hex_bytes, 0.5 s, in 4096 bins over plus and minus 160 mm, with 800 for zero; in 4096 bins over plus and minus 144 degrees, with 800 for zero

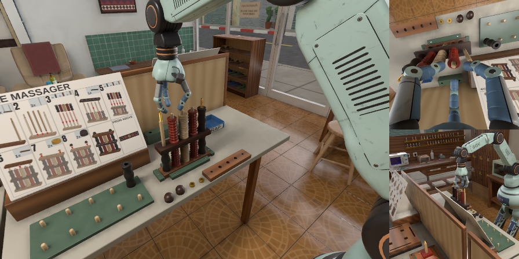R -82 270 582, -2 100 0, -100 -2 8, 40, tips 0 -28 146, 24 14 146, -24 14 146. Base. Camera 1360, -1 53 85, 100 2 0

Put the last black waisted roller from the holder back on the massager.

A30B2371C8087FC83BB6A800800800800800800800800800800800800
